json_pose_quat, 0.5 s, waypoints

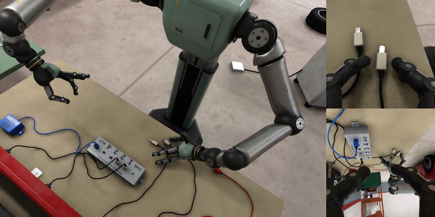R 567 -268 195, -11 69 -71, -99 -10 5, 29, tips 0 -24 145, 23 102 129, 0 22 146, -23 103 129. L 423 134 23, -6 -82 -57, -98 15 -10, 28, tips 0 24 145, 23 -103 129, 0 -22 146, -23 -103 129. Base. Camera 826 247 853, -54 -23 -81, -54 83 12
{"right": {"position": [0.567, -0.268, 0.195], "rotation": [0.235, -0.681, 0.627, 0.298], "gripper": 0.029, "thumb": [0.000, -0.024, 0.145], "index": [0.023, 0.102, 0.129], "middle": [0.000, 0.022, 0.146], "ring": [-0.023, 0.103, 0.129]}, "left": {"position": [0.423, 0.134, 0.023], "rotation": [0.320, 0.563, -0.686, 0.333], "gripper": 0.028, "thumb": [0.000, 0.024, 0.145], "index": [0.023, -0.103, 0.129], "middle": [0.000, -0.022, 0.146], "ring": [-0.023, -0.103, 0.129]}, "base": [0.000, 0.000, 0.000]}

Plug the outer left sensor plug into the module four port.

{"right": {"middle": [0.000, 0.023, 0.146]}, "left": {"position": [0.423, 0.134, 0.018], "gripper": 0.029, "thumb": [0.000, 0.025, 0.145], "index": [0.023, -0.103, 0.128], "ring": [-0.023, -0.103, 0.128]}}
